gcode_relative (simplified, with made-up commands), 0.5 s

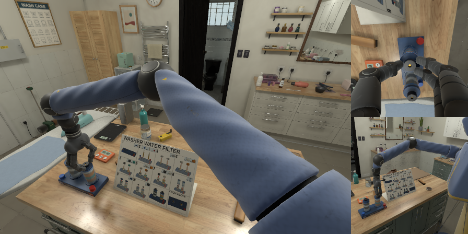R 824 274 159, 0 1 -100, -75 67 0, 28, tips 0 -27 176, 15 25 177, -15 22 176. Base. Camera 146 -24 780, 83 -22 -51, -25 -97 0

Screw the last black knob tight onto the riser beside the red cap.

G91 G1 X-2.1 Y1.2 Z1.1 A0.2 B0.0 C31.4 S27.9
M100 (thumb) 0.0 1.0 1.5
M100 (index) 0.0 -0.5 2.0
M100 (middle) 0.0 0.6 2.2
